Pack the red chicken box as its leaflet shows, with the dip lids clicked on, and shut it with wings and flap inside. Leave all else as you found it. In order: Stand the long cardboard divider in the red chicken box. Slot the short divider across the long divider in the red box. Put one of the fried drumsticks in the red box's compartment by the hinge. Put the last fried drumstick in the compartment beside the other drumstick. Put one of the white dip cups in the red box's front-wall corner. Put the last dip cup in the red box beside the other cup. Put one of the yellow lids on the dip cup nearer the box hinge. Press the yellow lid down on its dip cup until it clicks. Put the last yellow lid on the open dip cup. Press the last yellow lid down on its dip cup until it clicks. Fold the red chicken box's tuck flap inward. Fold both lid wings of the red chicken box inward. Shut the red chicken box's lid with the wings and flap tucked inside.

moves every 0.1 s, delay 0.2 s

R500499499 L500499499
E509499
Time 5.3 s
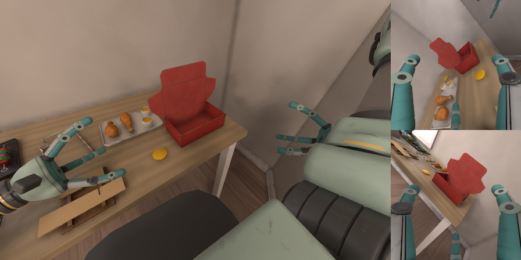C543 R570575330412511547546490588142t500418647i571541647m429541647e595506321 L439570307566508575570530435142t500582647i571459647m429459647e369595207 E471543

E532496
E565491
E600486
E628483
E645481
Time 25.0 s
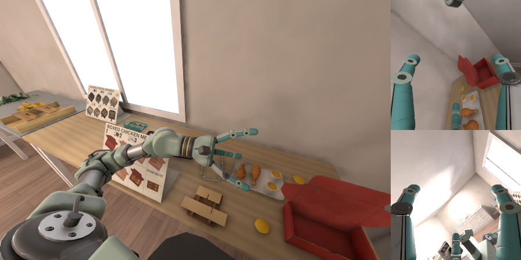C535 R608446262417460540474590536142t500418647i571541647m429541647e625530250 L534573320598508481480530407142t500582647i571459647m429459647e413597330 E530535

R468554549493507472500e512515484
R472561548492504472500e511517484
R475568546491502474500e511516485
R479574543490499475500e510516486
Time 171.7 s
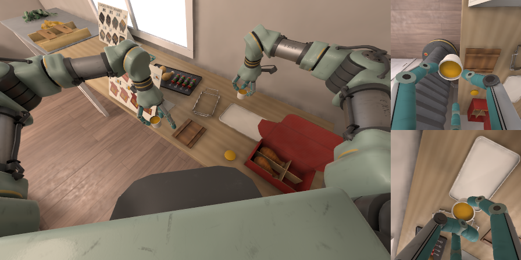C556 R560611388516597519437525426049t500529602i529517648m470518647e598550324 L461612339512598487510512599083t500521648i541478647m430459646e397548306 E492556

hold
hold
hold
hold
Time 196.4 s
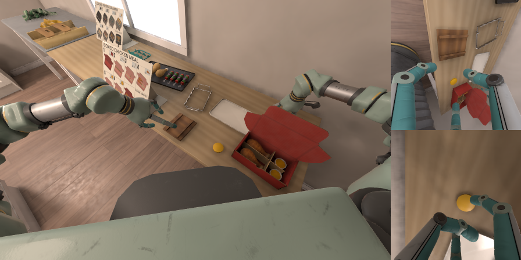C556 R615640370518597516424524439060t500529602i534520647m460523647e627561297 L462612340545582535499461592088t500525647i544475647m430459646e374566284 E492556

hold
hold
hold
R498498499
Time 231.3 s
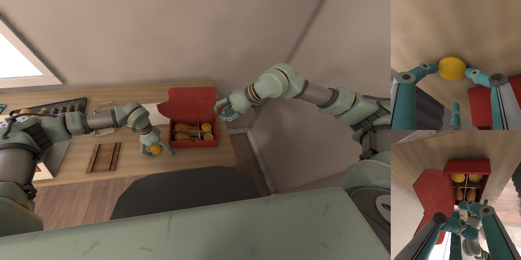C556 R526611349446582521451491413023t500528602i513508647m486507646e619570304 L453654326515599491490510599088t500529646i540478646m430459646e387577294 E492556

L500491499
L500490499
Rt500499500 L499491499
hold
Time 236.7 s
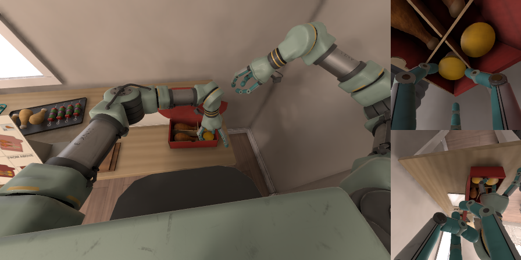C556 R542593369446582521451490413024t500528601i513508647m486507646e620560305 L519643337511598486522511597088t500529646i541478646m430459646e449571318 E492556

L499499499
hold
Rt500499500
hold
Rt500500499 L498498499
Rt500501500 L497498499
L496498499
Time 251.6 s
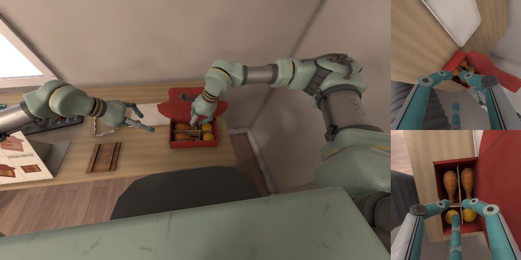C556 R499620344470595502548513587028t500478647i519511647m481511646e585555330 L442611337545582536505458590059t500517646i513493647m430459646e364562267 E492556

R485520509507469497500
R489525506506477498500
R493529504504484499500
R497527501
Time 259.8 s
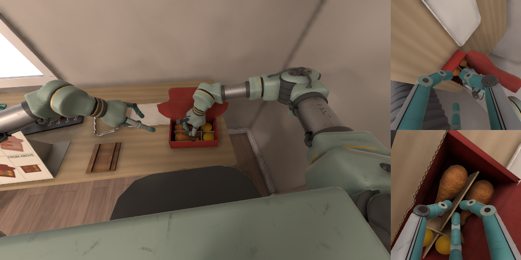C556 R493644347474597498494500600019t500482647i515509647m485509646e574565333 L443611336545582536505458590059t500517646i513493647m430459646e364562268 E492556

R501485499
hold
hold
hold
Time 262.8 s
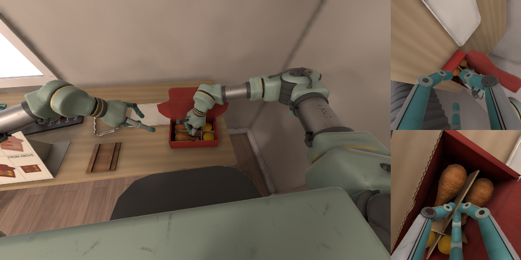C556 R494645347474597500499499600001t500492647i506506646m493506646e574566332 L443611337545582536505458590059t500517646i513493647m430459646e364562268 E492556

hold
Ri488491491m512492492
hold
hold
R501498499
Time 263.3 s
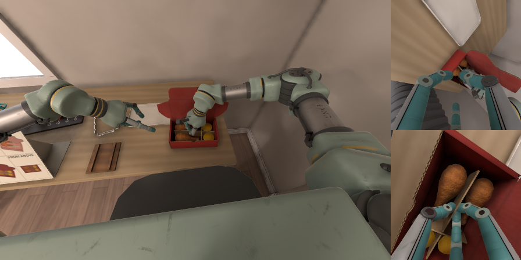C556 R494645347474597500499499600001t500492647i506506646m493506646e574566332 L443611337545582536505458590059t500517646i513493647m430459646e364562268 E492556

R500498499500499500500
R499497499500497500500
R498498499500495500500
R499499499500495500500
hold
R500500499
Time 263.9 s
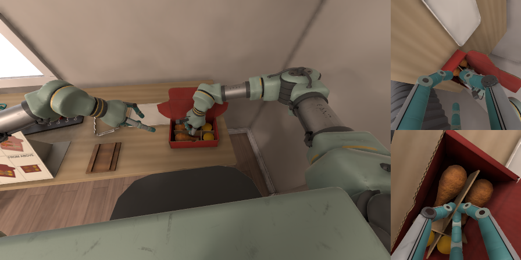C556 R493645347474597499497500600001t500492647i506506646m494506646e573566333 L443611337545582536505458590059t500517646i513493647m430459646e364562268 E492556

hold
hold
hold
Rt500497499i503502500m497502500
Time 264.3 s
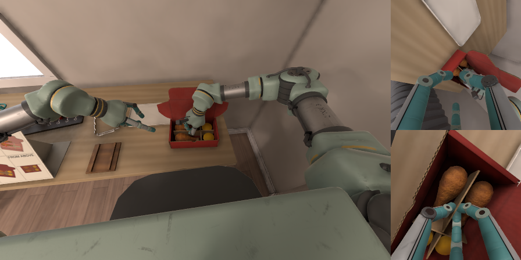C556 R493645347474597499493500600001t500492647i506506646m494506646e573566333 L443611337545582536505458590059t500517646i513493647m430459646e364562268 E492556

Rt500496500
Ri503502500
Rt500496500i503501500m497501500
Ri504501500m497501500
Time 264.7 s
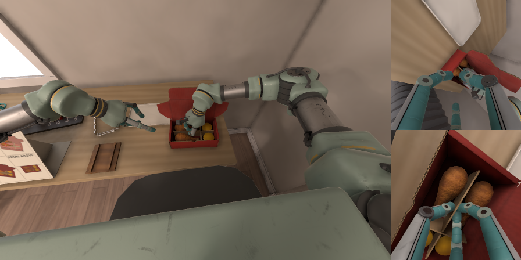C556 R493645347474597499494500600006t500489647i508508646m492507646e573566333 L443611336545582536505458590059t500517646i513493647m430459646e364562268 E492556

Rt500498500i504501500m496501500
Ri505501501m495501501
Rt500501500
hold
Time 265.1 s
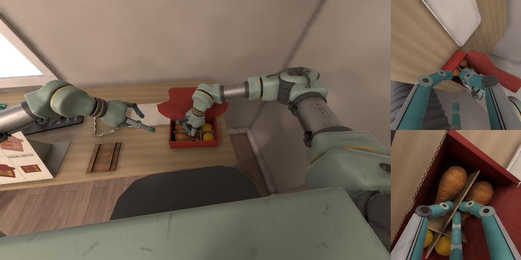C556 R493645347474597499494500600013t500486647i512509646m488508646e573566333 L443611337545582536505458590059t500517646i513493647m430459646e364562268 E492556

Ri501500500
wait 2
R501496499
R501492499
R501486499
R501482499
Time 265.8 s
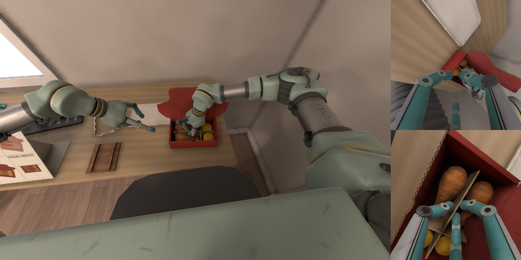C556 R493645347474597499494500600016t500487647i515509646m485509646e573566333 L443611337545582536505458590059t500517646i513493647m430459646e364562268 E492556

R501482499
R501485499
hold
hold
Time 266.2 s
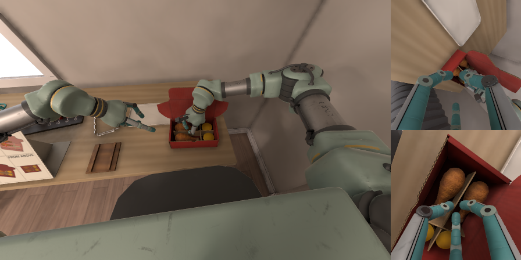C556 R493641347474597499494500600016t500487647i515509646m485509646e573563333 L443611336545582536505458590059t500517646i513493647m430459646e364562268 E492556

hold
hold
R501492499t500494500i502501500m498501500 L501498499502504502500t500507500i507495500m504502500
R501484499t500489500i506503500m494503500 L501498499504508504500m511506500
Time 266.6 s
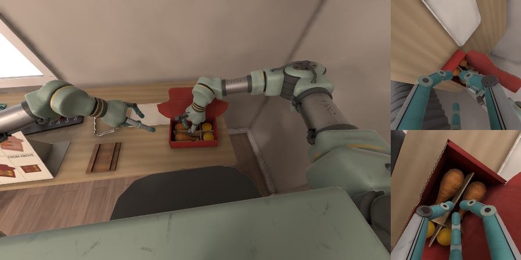C556 R493639347474597499494500600016t500487647i515509646m485509646e574561333 L443611337545582536505458590059t500517646i513493647m430459646e364562268 E492556

R503469499500500501500t500491500 L501498499507516507500t500506500i506496500m510506500
R506458498501500503500 L502499499510522510500m510506500
R515448497503500508500 L502498499513528513500m510506500
R526445496505500513500 L502498499514531514500m510506500
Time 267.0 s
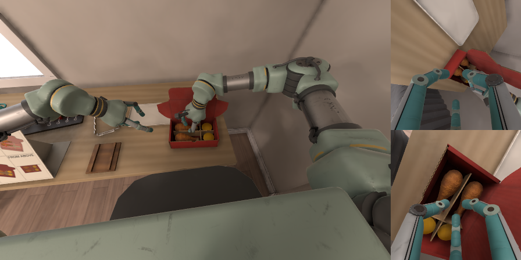C556 R493633347474597499494500600030t500477647i520511646m480511646e574559333 L443611336545582535517454587061t500524646i520488647m440465647e364562268 E492556

R540446495508500521500 L502498499515533515500m510506500
R551449495510499526500 L502498499515534515500m510506500
R558452496512500530500 L502498499515535515500m510506500e503489508
R559454497513500531500 L502498499515535514500m510506500
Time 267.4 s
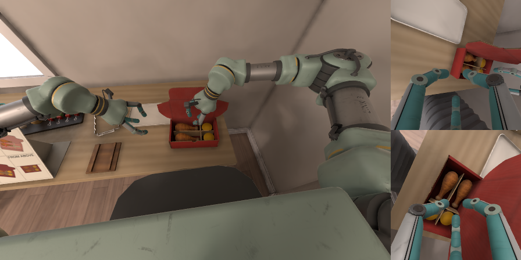C556 R501616346459591504494493600032t500476647i521512646m479512647e589552329 L443611337543584533551447568053t500524647i520488647m452472647e365560270 E492556

R556457500513500530500 L501498499515535514500m510506500
R549460503512500527500 L500499499514535513500m511506500
R538467506510501521500 L499499499514535513500m511506500
R526476506507501515500 L499499500514535513500m511506500
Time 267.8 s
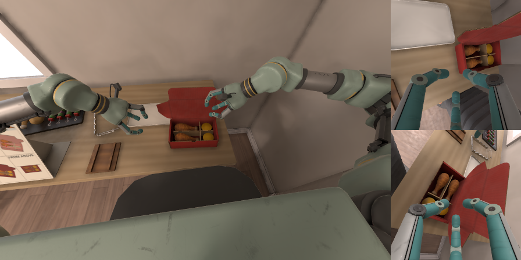C556 R518601347431571515499478598032t500476647i521512646m479512647e618556309 L443611337542586530580450533043t500524647i520488647m464479647e365556272 E492556

R514486504504501509500 L499499500514535513500
R506493502 L499499500514535513500t500496499i496503498m503502498
L500499499514536512500t500500501i501500500m503502500
R500498499 L500498499514536512500t500498499i498502499m504502499
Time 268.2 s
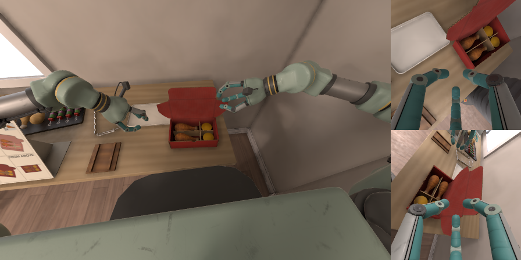C556 R526594349421557521504471596032t500476647i521512646m479512647e629558295 L442611337540588527592461492035t500524646i520488647m475486647e366554274 E492556

L500498498513536512500t500502500i502499501m503502501
L500498499513536511500
Re499501502 L500498499513537511500e505489508
L500499499513537511500
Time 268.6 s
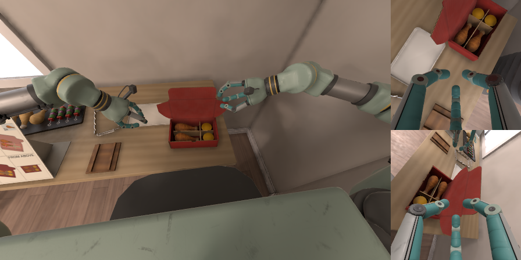C556 R526593349420557521504471596032t500476647i521512646m479512647e630558294 L442611337538589524584477451031t500523646i519489646m479488646e367552275 E492556

L500498499513537511500
L500498499512536510500
L500498499511535510500
L500499499510533509500
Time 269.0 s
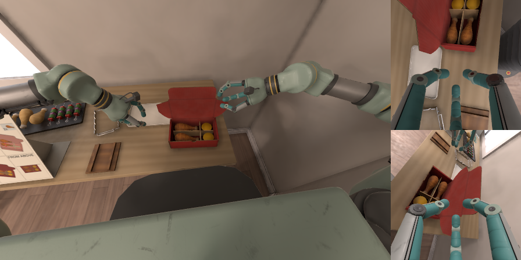C556 R526593349420557521504471596032t500476647i521512646m479512647e630558294 L442611337537590522559495419032t500524646i520489647m479488647e368548277 E492556

L500499499509527507500
L500499499507520505500
hold
hold
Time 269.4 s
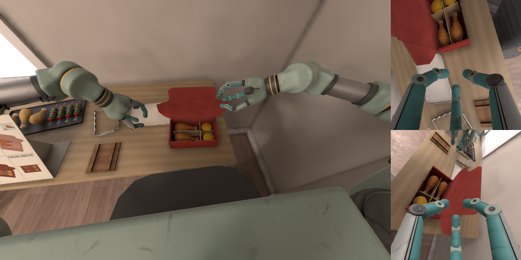C556 R526593349420557521504471596032t500476647i521512646m479512647e630557294 L442611337535592519527509404032t500524646i520489647m479488647e369546279 E492556

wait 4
R499499498 L499499498
R498499498
L498499498
hold
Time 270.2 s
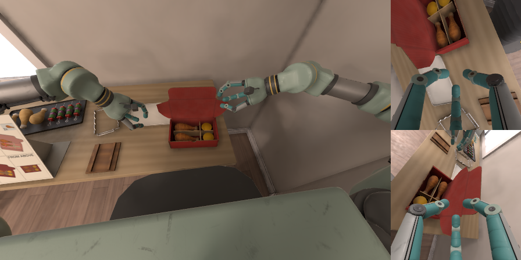C556 R526593349420557521504471596032t500476647i521512646m479512647e630557294 L442611337535592519521512403032t500524646i520489647m479488647e369546279 E492556

hold
hold
hold
B498504498
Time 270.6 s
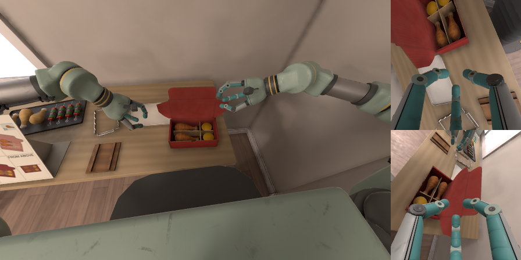C556 R526593349420557521504471596032t500476647i521512646m479512647e629558295 L442611337535592519521512403032t500524646i520489647m479488647e369546279 E492556

B494515492
B489530484
B484544477
B481551473
B481551474
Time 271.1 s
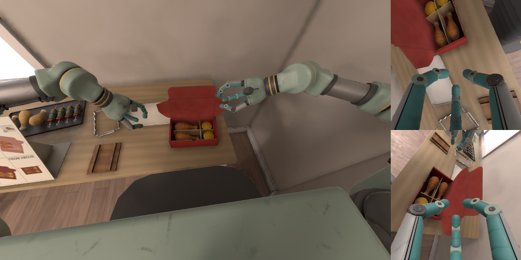C556 R525594348420556521505471596032t500476647i521512646m479512647e626557293 L441611336534592518521512403032t500524646i520489647m479488647e366546277 E492556

B484543478
B490529485
hold
hold
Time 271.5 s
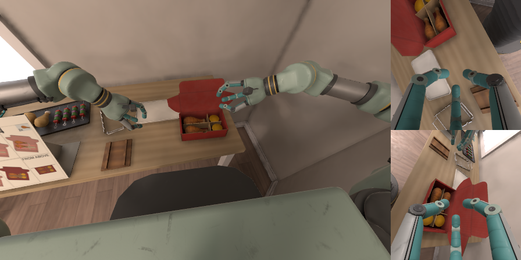C555 R526592349421557521504470595032t500476647i521512646m479512647e632558297 L442611337536591519521512403032t500524646i520489647m479488647e371546281 E492556

hold
hold
hold
hold
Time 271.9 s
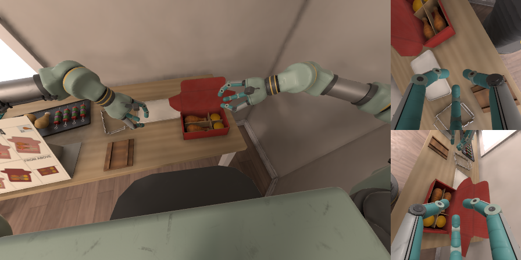C556 R527594349420556521505471596032t500476647i521512646m479512647e629558294 L443611337535592518521512403032t500524646i520489647m479488647e370546280 E492556

hold
hold
L503499501
hold
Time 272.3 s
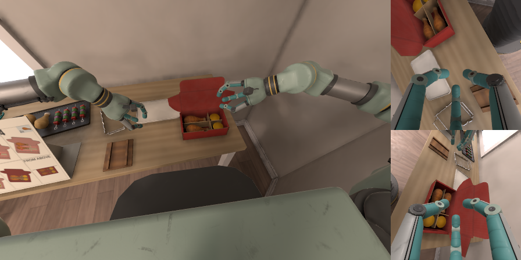C556 R526593349420557521504470595032t500476647i521512646m479512647e630558295 L442611337535592519521512403032t500524646i520489647m479488647e369546279 E492556

hold
hold
hold
R495493503 L506500499i499500499m502501499
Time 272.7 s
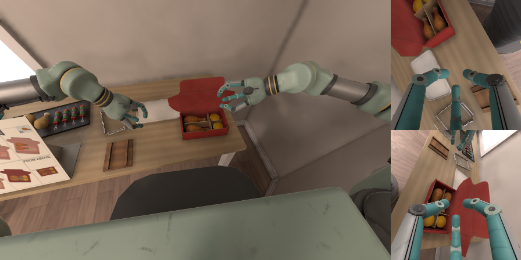C556 R526593349420557521504471596032t500476647i521512646m479512647e629558294 L442611336535592519521512403032t500524646i520489647m479488647e369546279 E492556

R492486511 L515503500t500496499i494503498m506503498
R486475524 L532507503t500501500i499500500m501500500
R480467535 L545510504t500497499i496502499m504502498
R475464547 L558512505t500501501i503499501m498499501
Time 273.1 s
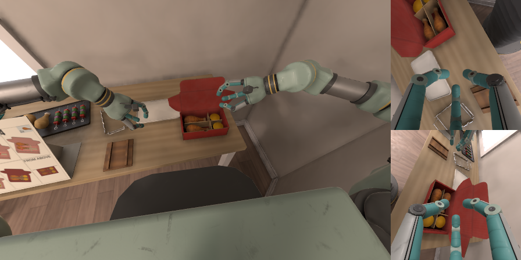C556 R525592350420557521504471595032t500476647i521512646m479512647e629557296 L444611337535592519521512403029t500523646i519489646m481489646e370546281 E492556

R473466554 L566514506
R475476554500499500500 L571515506
R480488548 L572516506
R487499534 L573515505
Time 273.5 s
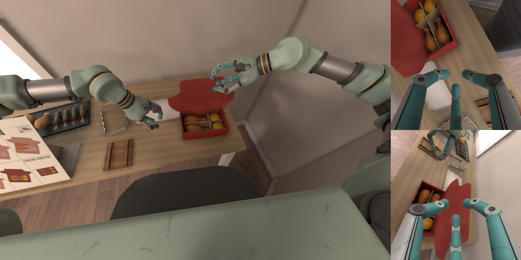C556 R518582363420557521504471596032t500476647i521512646m479512647e620555307 L460615339535592519521512403028t500523646i519490646m481489646e380548292 E492556

R493505521 L572515505
R497505509 L568517505
L561519504
L548521503
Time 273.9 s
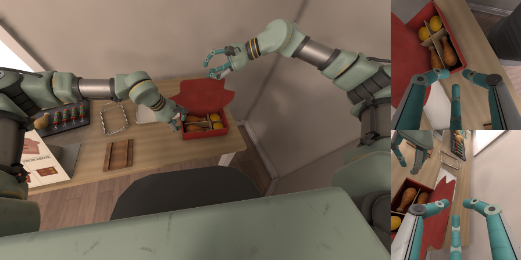C556 R513580376420557520503471596032t500476647i521512646m479512647e610554316 L483620341535592519521512403030t500523647i520489646m481489647e398552306 E492556

L534522502
L518520501
L507516499
L501509499
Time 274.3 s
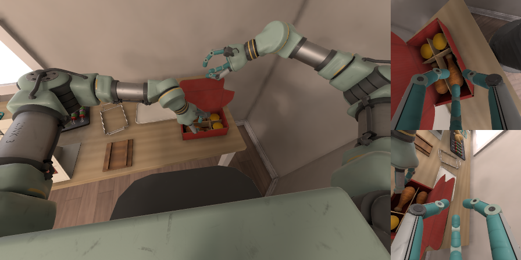C556 R512581378420557520503471596032t500476647i521512646m479512647e609555316 L500627343534592519521512403030t500523647i520489646m481489647e413558314 E492556

hold
hold
hold
L500502499
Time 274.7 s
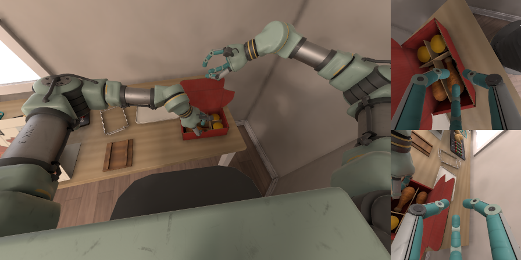C556 R512581378420557520503471596032t500476647i521512646m479512647e609555316 L503632343535592519521512403030t500523647i520489646m481489647e416561315 E492556

L499507500
L499514500
L499518501
L499519500
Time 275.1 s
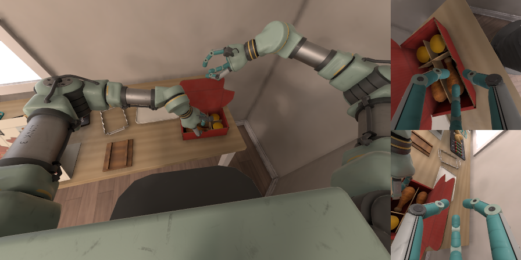C556 R512581378420557520503471596032t500476647i521512646m479512647e609555316 L503633344535592519521512403030t500523647i520489646m481489647e416562315 E492556

L499517498500501500500
L499513498
L500509497
hold
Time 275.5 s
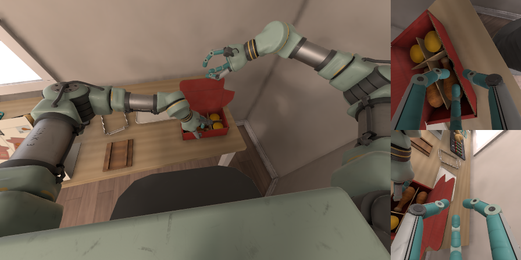C556 R512581378420557520503471596032t500476647i521512646m479512647e609555316 L503639344535592519520512403030t500523647i520489646m481489647e417566314 E492556

hold
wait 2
Lt500495500i496502500m504503500
hold
Lt500494500i496502500m505503500
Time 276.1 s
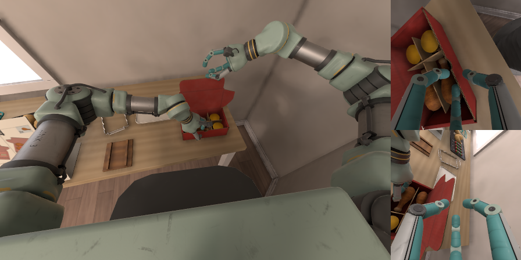C556 R512581378420557520503471596032t500476647i521512646m479512647e609555316 L503641344535592518520512403030t500523647i520489646m481489647e417568314 E492556

Lt500495500i496502500m505502500
Lt500495500i496502500m505502500
Lt500495500i496502500m505503500
Lt500495500i496502500m505503500
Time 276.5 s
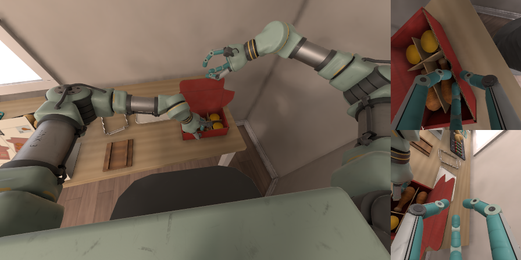C556 R512581378420557520503471596032t500476647i521512646m479512647e609555316 L503641344535592518520512403018t500517647i516491647m486492647e417568314 E492556

Lt500495500i496502500m505503500
Lt500499500i496502500m505503500
Li496502500m501501499
Li495503500
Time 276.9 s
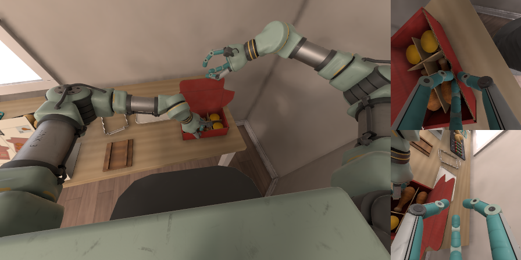C556 R512581378420557520503471596032t500476647i521512646m479512647e609555316 L503641344535592518520512403007t500511647i511494647m491494647e417568314 E492556

Li495503500
Lt500497499i498501499m502501499
Lt500490495i490506493m512507494
Lt500482490i481512485m521512486
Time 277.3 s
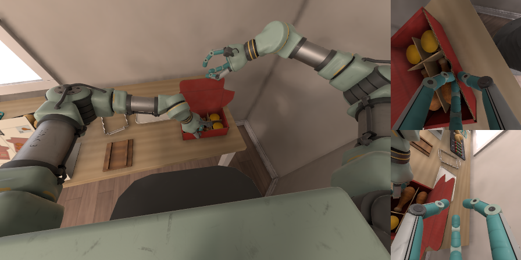C556 R512581378420557520503471596032t500476647i521512646m479512647e609555316 L503641344535592518520512403004t500512647i507495648m492495647e417567314 E492556

Lt500478486i475515479m526515479
Lt500479487m524515480
hold
hold
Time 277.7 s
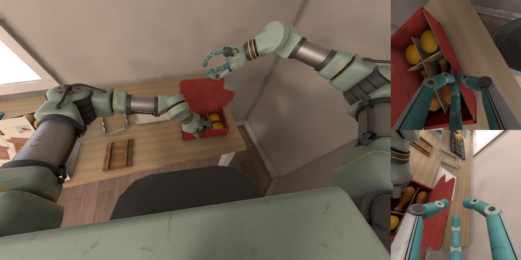C556 R512581378420557520503471596032t500476647i521512646m479512647e609555316 L503641343535592518520512403000t500509646i505496646m495496646e417568314 E492556

hold
hold
L498497499
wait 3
L497498498500502500500
L494498497501504500500
L490498496501508500500
L486498495501511499500
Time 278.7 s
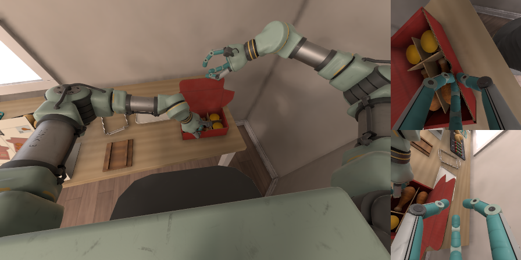C556 R512581378420557520503471596032t500476647i521512646m479512647e609555316 L502641343535592518519512403000t500509646i505496646m495496646e417567314 E492556

L483498495500513499500
L483498495500513500500
L485498496500511500500
L489498497500509500500
